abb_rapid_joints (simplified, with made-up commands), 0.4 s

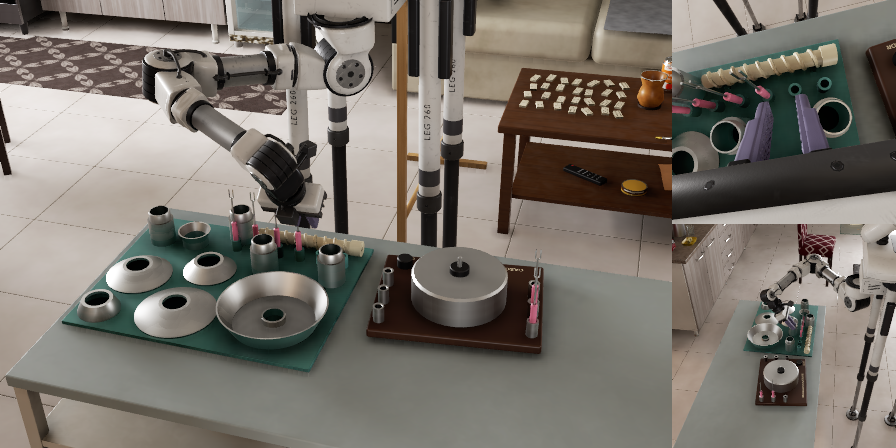R joints 54 97 -94 115 -55 101 -120, 557 25 128, -58 0 -82, -2 100 1, 24. Torso joints 668. Base. Camera 1915 576 1024, -80 -29 -53, -32 95 -4
MoveAbsJ [54.0,97.2,-94.2,115.1,-54.5,100.6,-119.6], v10, fine, tool0;
g_MoveTo 24.5;
Set_torso [667.6];
Set_base [0.0,0.0,0.0];

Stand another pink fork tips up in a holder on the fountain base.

MoveAbsJ [53.5,102.2,-100.9,118.1,-58.2,98.5,-133.3], v100, fine, tool0;
Set_base [-0.2,0.1,0.0];
